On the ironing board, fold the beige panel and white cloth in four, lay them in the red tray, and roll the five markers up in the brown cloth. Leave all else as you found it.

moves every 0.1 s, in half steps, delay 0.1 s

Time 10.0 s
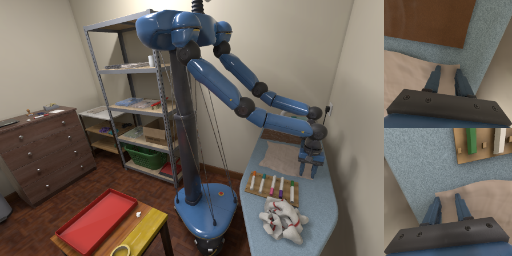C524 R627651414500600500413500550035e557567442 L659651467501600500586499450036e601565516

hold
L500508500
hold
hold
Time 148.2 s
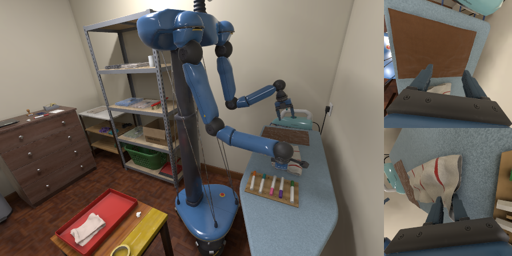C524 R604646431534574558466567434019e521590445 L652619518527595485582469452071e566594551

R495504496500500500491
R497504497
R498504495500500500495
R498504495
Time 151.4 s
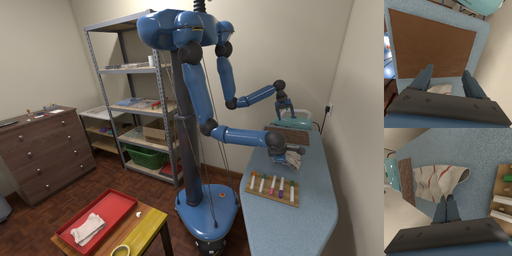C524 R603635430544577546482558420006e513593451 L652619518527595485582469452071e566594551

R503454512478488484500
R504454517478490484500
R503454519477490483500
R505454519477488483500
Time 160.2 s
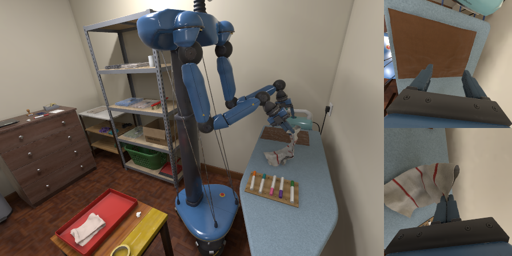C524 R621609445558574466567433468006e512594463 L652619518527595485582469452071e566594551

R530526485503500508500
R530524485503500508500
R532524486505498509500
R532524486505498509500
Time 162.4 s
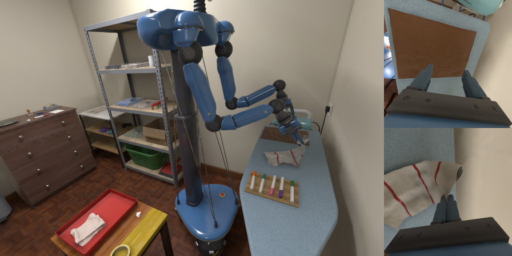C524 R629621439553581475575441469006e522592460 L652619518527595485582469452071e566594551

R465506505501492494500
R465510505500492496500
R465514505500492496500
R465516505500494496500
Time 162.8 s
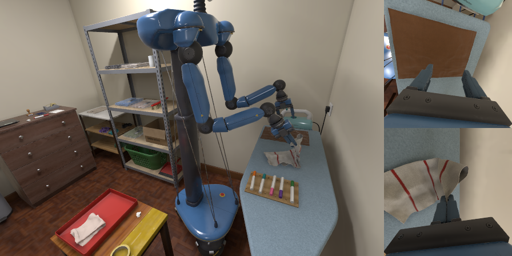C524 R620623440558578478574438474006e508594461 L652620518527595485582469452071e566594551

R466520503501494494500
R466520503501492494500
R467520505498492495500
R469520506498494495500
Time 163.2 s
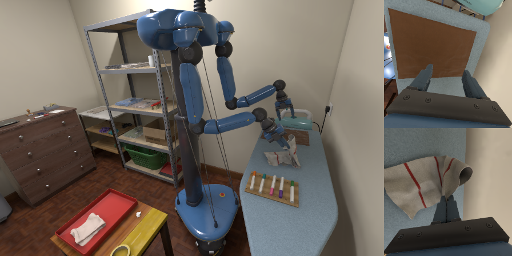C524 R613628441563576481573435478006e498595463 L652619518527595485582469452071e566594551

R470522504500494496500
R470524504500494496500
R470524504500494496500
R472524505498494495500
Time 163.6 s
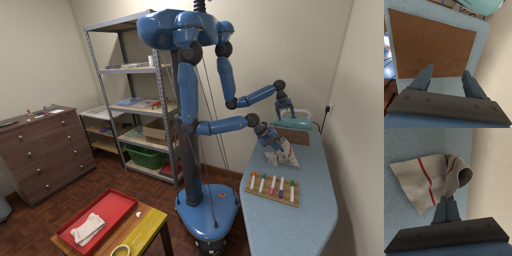C524 R607632442566574484571432481006e491595464 L652619518527595485582469452071e566594551

R472524505498494495500
R472526503499496497500
R474528504499498497500
R478528506500500496500
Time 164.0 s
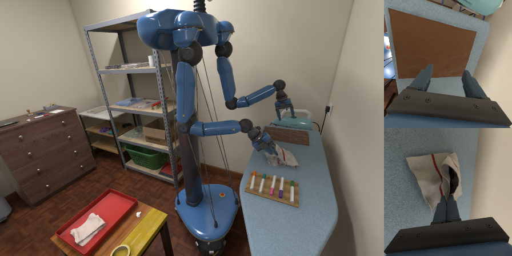C524 R600639443569571485570430485006e481593466 L652619518527595485582469452071e566594551

R482522505500500496500
R488514503
R493508501
R497502501
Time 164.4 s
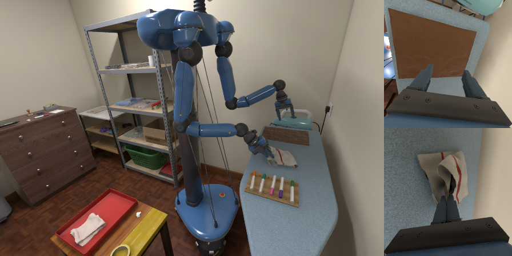C524 R597642443570570485568428485006e478593466 L652619518527595485582469452071e566594551

hold
hold
hold
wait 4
R490502502
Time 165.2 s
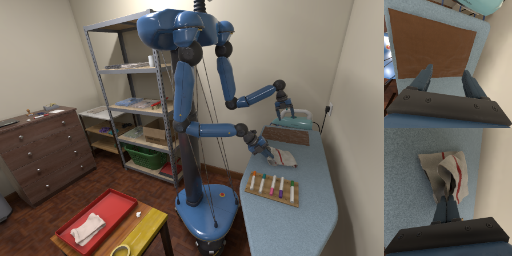C524 R597642443570570485568428485006e478593466 L652619518527595485582469452071e566594551

R481504503500500500511
R481500503
R483496504498500499516
R475488507
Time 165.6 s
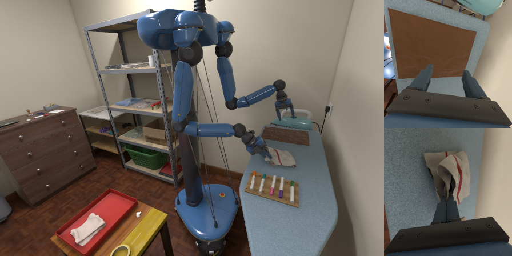C524 R594643444570570485568428485008e475592467 L652620518527595485582469452071e566594551

R464480508500500500506
R465474507501500503500
R476468505502500505503
R490458502503500514500
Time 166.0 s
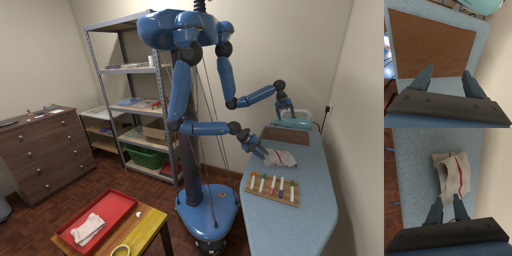C524 R587638446569571485569429485030e468590468 L652619518527595485582469452071e566594551

R500452500505500524503
R507454499506500527500
R509460499506500527500
R511472500505500524500
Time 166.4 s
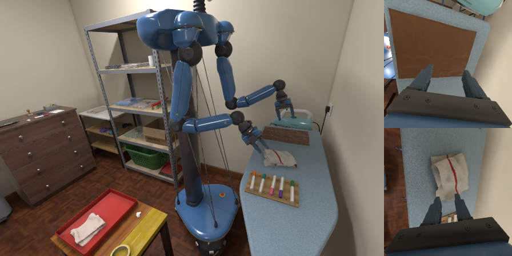C524 R587629446559580487578440483033e474592467 L652619518527595485582469452071e566594551

R515484500504500521503
R523490501504500521500
R532492503504500521500
R541492507504500521500
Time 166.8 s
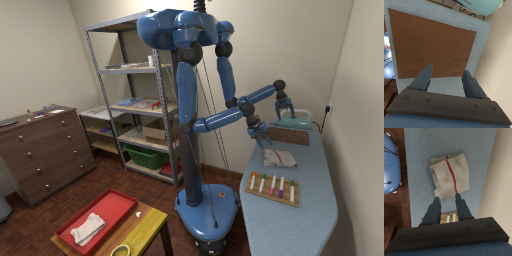C524 R590625446544589490587455481036e489594464 L652619518527595485582469452071e566594551

R549494508506500522503
R553494508507500520500
R555496508505500519500
R544498508502500516500
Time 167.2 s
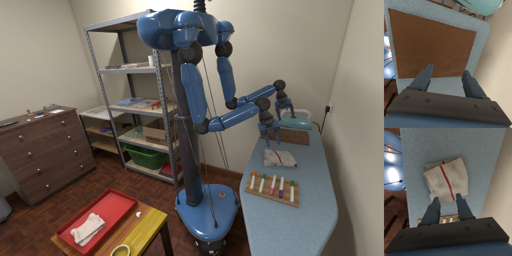C524 R602623447527596494594472480039e514593461 L652620518527595485582469452071e566594551

R533498505502500510500
R516498503
hold
R497498501500500500500
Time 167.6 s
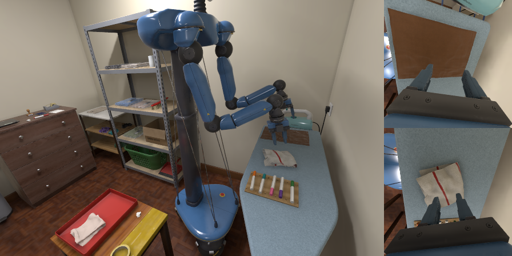C524 R608623448521598495596479480039e521592460 L652620518527595485582469452071e566594551

hold
R500500500
R503502499
R512506498501500503500
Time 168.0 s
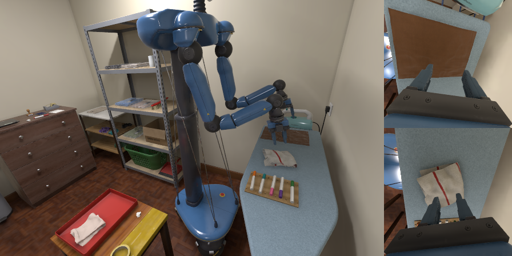C524 R608623449521598495596479480039e521592460 L652619518527595485582469452071e566594551

R523508497501498507503
R533514495502496510500
R538522492502496512505
R538526492502498512500
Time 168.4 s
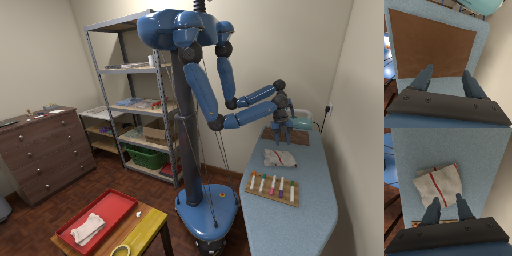C524 R613625448516599497597483481039e527590459 L652619518527595485582469452071e566594551

R535526495503498512500
R528528497503496512500
R521530496502496512500
R517534496502496512500
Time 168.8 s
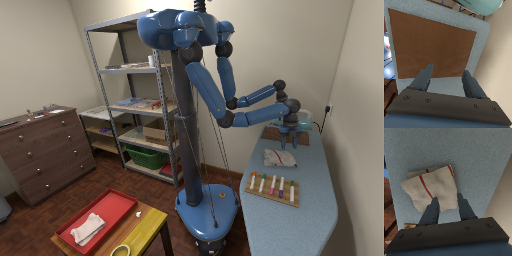C524 R621633447505600499598495483044e540584457 L652620518527595485582469452071e566594551

R514536497502496512500
R509540499502498510500
R506542501502498510500
R504542500
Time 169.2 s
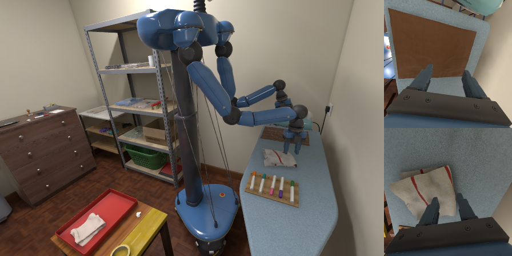C524 R623640446498600500599502485044e545581456 L652619518527595485582469452071e566594551

R503540499
R498532499
R498520499
R500510500
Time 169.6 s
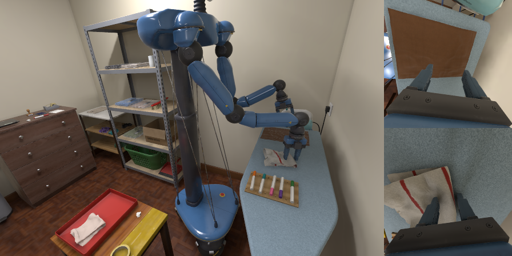C524 R624649446495600501599505486044e548579456 L652620518527595485582469452071e566594551

hold
hold
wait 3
R499502502
hold
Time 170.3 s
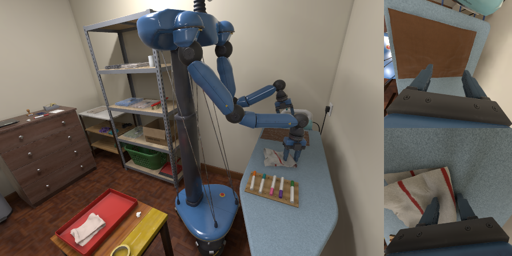C524 R624650446495600501599505486044e548579456 L652619518527595485582469452071e566594551

R500502500
R500504500500500500496
hold
hold
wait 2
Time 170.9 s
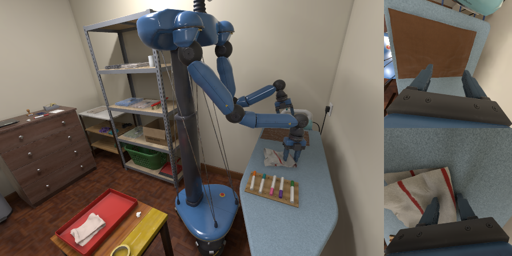C524 R624650446495600501599505486044e549579456 L652619518527595485582469452071e566594551

R500504500
R498504499500500500494
R497502501
R497502501501500498490
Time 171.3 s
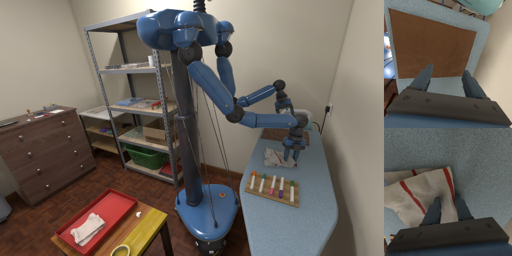C524 R623650446494600501599506486035e549579456 L652619518527595485582469452071e566594551

R496504500501500498490
R496504500500500500496
R494504499
R493504501500500500493
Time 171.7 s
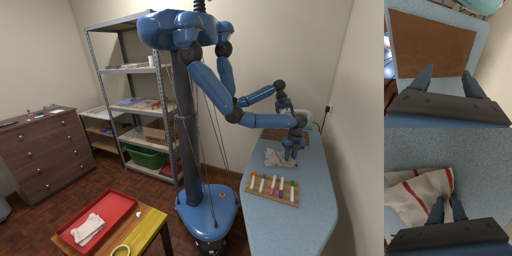C524 R623650446495600501599505486022e547580456 L652619518527595485582469452071e566594551

R493504501
R491504501500500500494
R491506501
R490506502500500500496
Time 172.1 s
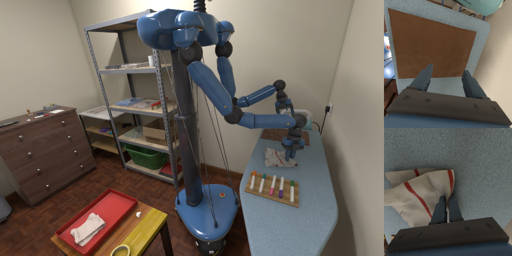C524 R622650446495600501599505486011e546581456 L652620518527595485582469452071e566594551

R490504502
R491504501
R491506501
R491506501
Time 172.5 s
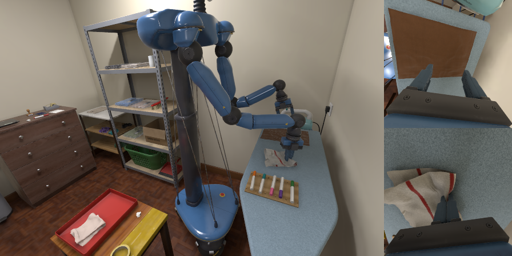C524 R621650447496600501599504486005e545582456 L652619518527595485582469452071e566594551

R491504501
R491506501
R493506501
hold
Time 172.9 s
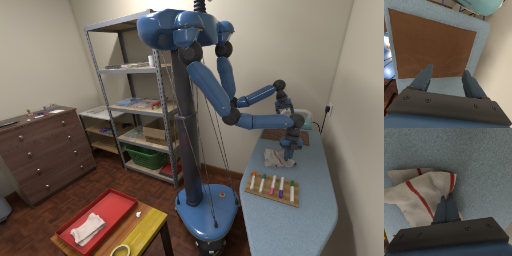C524 R620650447496600501599504486005e544582456 L652619518527595485582469452071e566594551

L500500500
hold
hold
R491492501
R488478502500500500500
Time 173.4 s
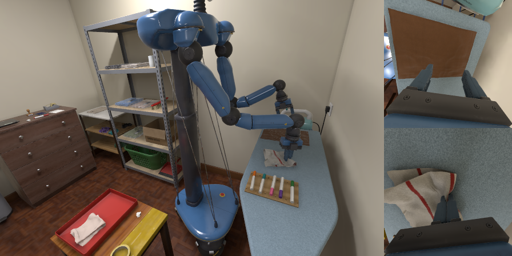C524 R619649447495600501599505486004e543583457 L652620518527595485582469452071e566594551

R487462501500500496495
R484452502499500493500
R483448504497500492500
R481448505498502490500
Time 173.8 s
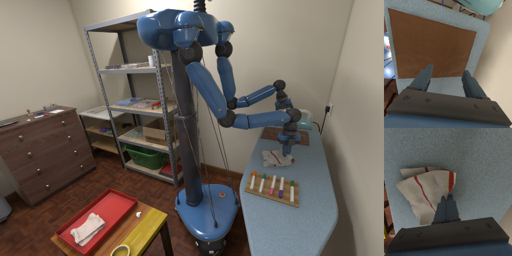C524 R617641447500600500599500486004e538585457 L652620518527595485582469452071e566594551

R481448505498502488500
R481448503498502488500
R479450504497504488500
R477450503497504486500
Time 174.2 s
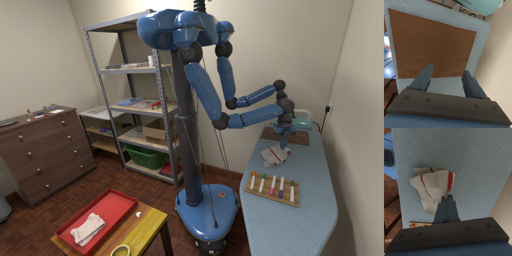C524 R612630448508600498598491484003e531589458 L652620518527595485582469452071e566594551

R475452502497504486500
R474454500497508488500
R471454496497512488500
R467456490497514486500
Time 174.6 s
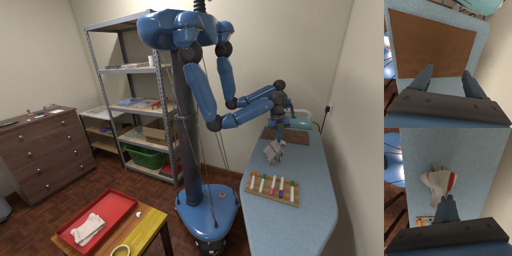C524 R606618448520598495595479478003e521592460 L652620518527595485582469452071e566594551

R462460486496516485500
R459464484495516487500
R456474486496516489500
R455482487497516492500
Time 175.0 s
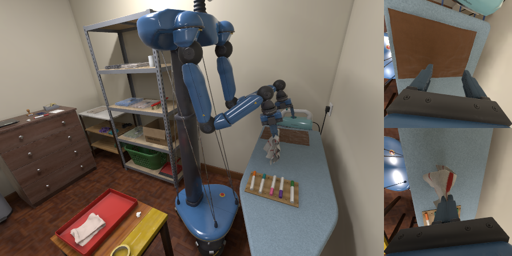C524 R598610445528595490590470469003e514593460 L652620518527595485582469452071e566594551

R454488485498516495500
R452490484498516495500
R448492484497514497500
R448494484497514497500
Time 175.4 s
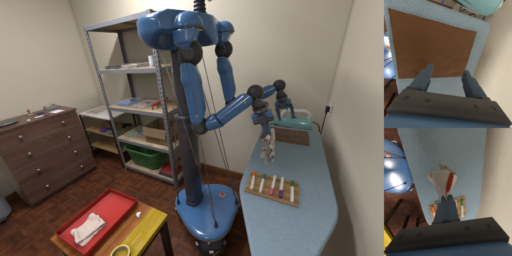C524 R586608441531594484584465459003e501595462 L652620518527595485582469452071e566594551

R458496486499512497500
R469498491499508497500
R485500496
hold
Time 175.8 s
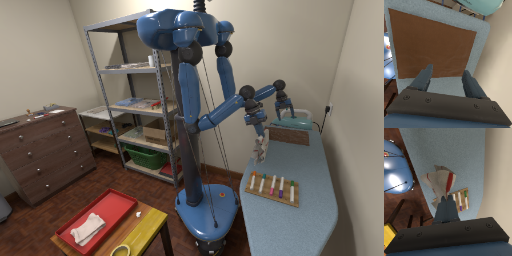C524 R579607439532593481581463454003e495595463 L652619518527595485582469452071e566594551

hold
hold
hold
hold
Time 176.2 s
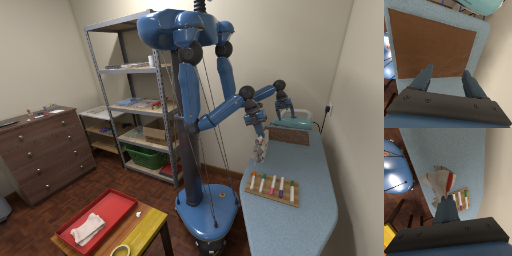C524 R579607439531593481581463454003e494595463 L652620518527595485582469452071e566594551

hold
hold
B499499495
B498498488
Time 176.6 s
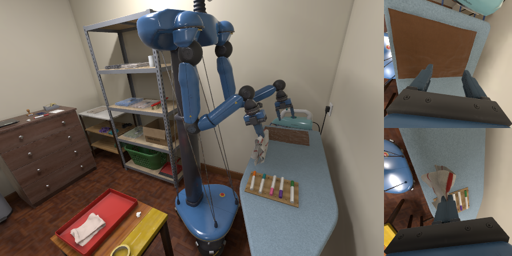C524 R579607439531593481581463454003e494595463 L652620518527595485582469452071e566594551

B497497481
B496495475
B495494468
B494493461
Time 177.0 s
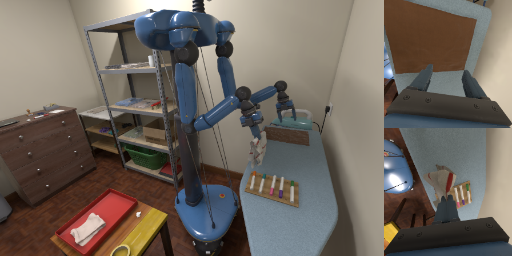C524 R570607433530593479577463448003e487595464 L649620506525595483578469446071e566594545

B492492455
B491491450
B491491444
B490490439
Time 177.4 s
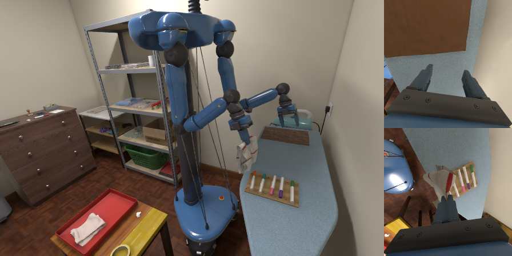C524 R554607424527593475569463438003e477595465 L641620487523595480571469436071e564594538

R498498499500502500500 B489489435
B488488431
B488487427
R499500502 B487487424
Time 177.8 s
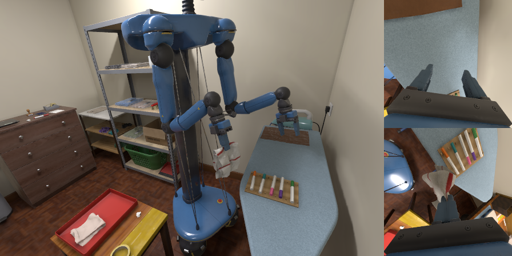C524 R523607414520593469553463423003e456595473 L622620455517595475554469421071e559594521

B487487421
B486487419
B486486418
B486486418
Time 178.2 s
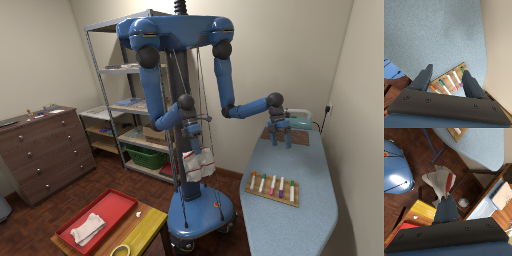C524 R493607412513593466535463414003e443595482 L599620430512595472536469412071e552594510

B486486417
B486486417
B486486418
B487487420
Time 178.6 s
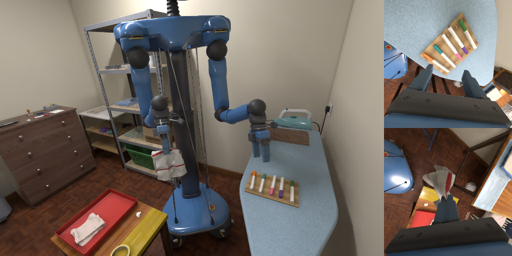C524 R457607418504593464512463408003e426595498 L564620408504595470512469406071e540594498

B487487422
B487487425
B488488428
B489489431
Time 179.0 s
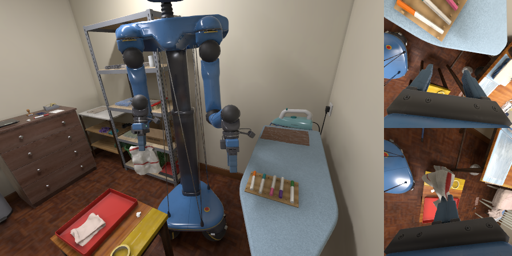C524 R427607431495593464490463408003e416595516 L529620396497595470489469405071e526594489

B489489435
B490489440
B491490446
B492492452
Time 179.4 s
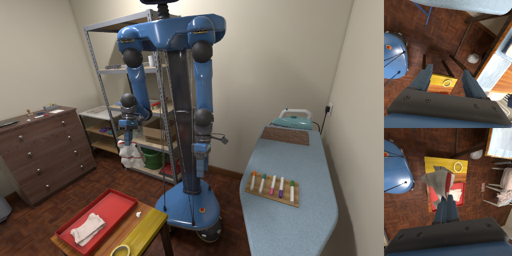C524 R405607446488593465472463411003e410595533 L498619393491595471471469409071e513594484

B493493457
B494494463
B495494469
B496495476
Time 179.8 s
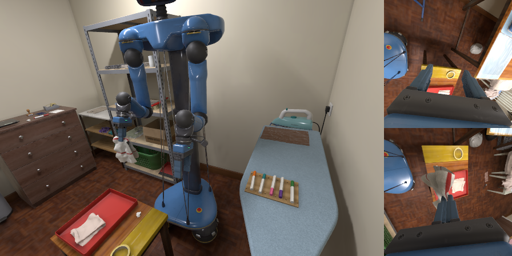C524 R392607460484593467460463416003e408595547 L476619394487595472459469414071e502594483

B498497482
B499498489
hold
hold
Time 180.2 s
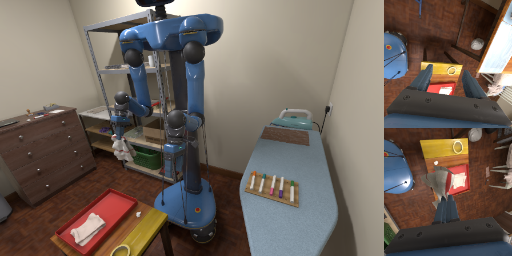C524 R388607464482593468457463417003e408595550 L470619395486595473456469416071e499594482

hold
hold
hold
hold
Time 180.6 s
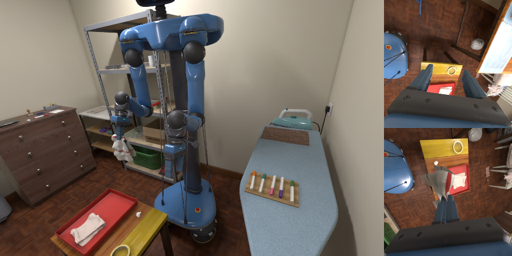C524 R388607464482593468457463417003e408595550 L471620395486595473456469416071e499594482

hold
hold
hold
R500506500e500506500 L500506500e500506500
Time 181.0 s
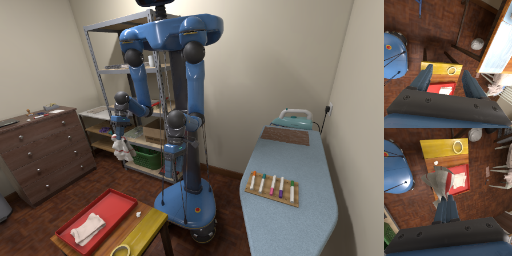C524 R388607464482593468457463417003e408595550 L470620395486595473456469416071e499594482

R500516500e500516500 L500516500e500516500
R500524500e500526500 L500524500e500526500
R500532500e500534500 L500532500e500534500
R500540500e499540502 L500540500e500540500
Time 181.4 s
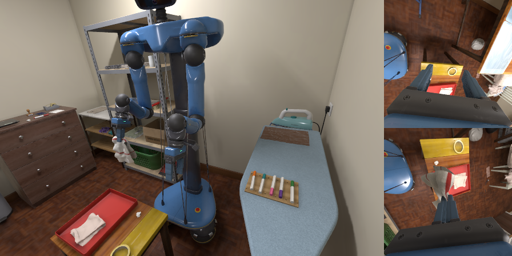C524 R388613464482593468457463417003e408600550 L471625395486595473456469416071e499599482

R500548500e500542504 L500548500e501542503
R500550500e501540507 L500550500e501542503
R501544503e501540503 L500544500e501540503
R501538503e500540500 L501540503e500540500
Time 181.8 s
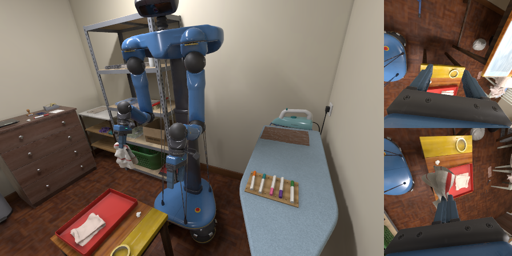C524 R388622464482593468457463417003e408607551 L471634395486595473456469416071e499606483

R500538500e500540500 L500538500e500540500
R500540500e500540500 L500540500e500540500
R500538500e500540500 L500538500e500540500
R500540500e500540500 L500540500e500540500
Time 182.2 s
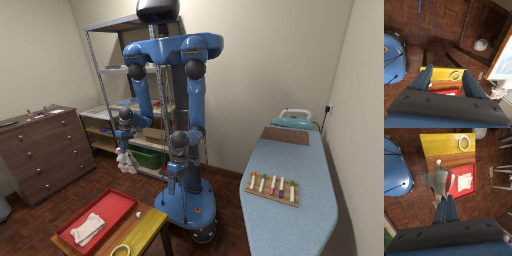C524 R388632464482593468457463417003e408618551 L471644395486595473456469416071e499617483

R500540500e501540498 L500538500e500540500
R500536500e499540497 L500536500e500540500
R500538500e500540500 L500538500e500540500
R500540500e500540500 L500540500e500540500
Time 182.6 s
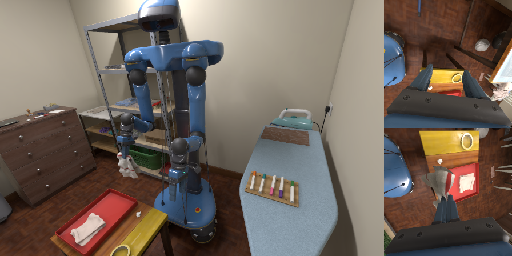C524 R388640464482593468457463417003e408624551 L471652395486595473456469416071e499623483

R500540500e500540500 L500540500e500540500
R500536500e501540498 L500538500e500540500
R500538500e500540500 L500538500e500540500
R500538500e500540500 L500538500e500540500
